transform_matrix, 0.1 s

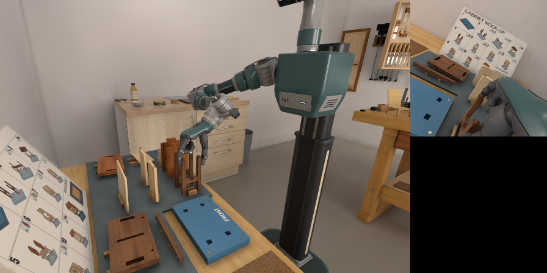R 500 -46 120, 23 19 -95, 97 -6 23, 45, tips 15 6 124, 15 88 125, 6 44 75, -10 40 66, -21 39 60. Base. Camera 788 511 418, -49 -81 -32, -86 52 2
matrix: 0.010 0.972 0.235 0.500 0.981 -0.055 0.186 -0.046 0.194 0.229 -0.954 0.120; gripper: 0.045; thumb: 0.015 0.006 0.124; index: 0.015 0.088 0.125; middle: 0.006 0.044 0.075; ring: -0.010 0.040 0.066; little: -0.021 0.039 0.060
base: 0.000 0.000 0.000

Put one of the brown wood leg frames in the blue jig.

gripper: 0.028; thumb: 0.016 0.026 0.123; index: 0.016 0.069 0.124; middle: 0.006 0.044 0.072; ring: -0.010 0.040 0.063; little: -0.021 0.039 0.057
